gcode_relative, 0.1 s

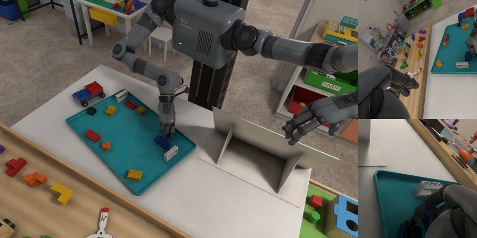R 431 105 788, 2 2 -100, 78 62 2, 22, tips 17 20 123, 26 73 125, 6 44 75, -13 40 66. L 462 560 1161, 0 0 -100, -62 78 0, 96, tips 17 13 122, 29 -106 123, 6 -107 125, -18 -107 121. Base. Camera 1008 502 1607, -59 -36 -72, -59 80 8

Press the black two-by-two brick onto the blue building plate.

T1 G91 G1 X0.0 Y0.0 Z0.0 A0.0 B0.0 C0.0 S14.0
T1 M100 (thumb) 0.0 1.5 0.0
T1 M100 (index) -0.5 -3.6 0.0
